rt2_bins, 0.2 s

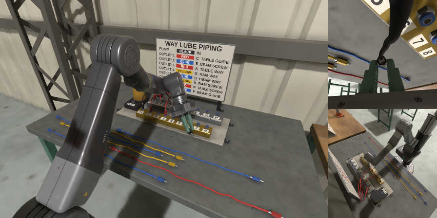R 614 -106 868, -31 -53 -79, 85 -53 2, 13. Base. Camera 27 -307 1356, 74 42 -53, 49 -87 0

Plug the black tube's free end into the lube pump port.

0 131 142 158 140 110 113 254 128 128 128
